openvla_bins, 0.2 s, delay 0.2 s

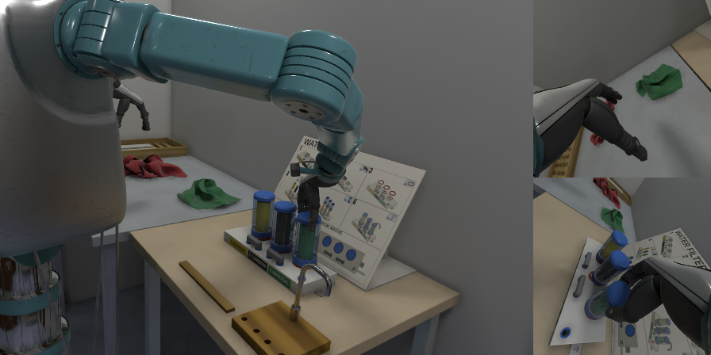R 93 95 928, -7 96 27, -17 -28 95, 47, tips 15 15 124, 22 76 125, 4 76 125. L -411 -149 1251, -7 96 28, -55 19 -81, 96, tips 15 12 123, 21 -106 124, 4 -106 125. Base. Camera 480, 7 -96 -28

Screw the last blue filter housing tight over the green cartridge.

128 128 128 126 165 140 85 128 128 128 128 128 128 128 128 128 128 128 128 128 128 128 255 128 128 128 128 128 128 128 128 128 128 128 128
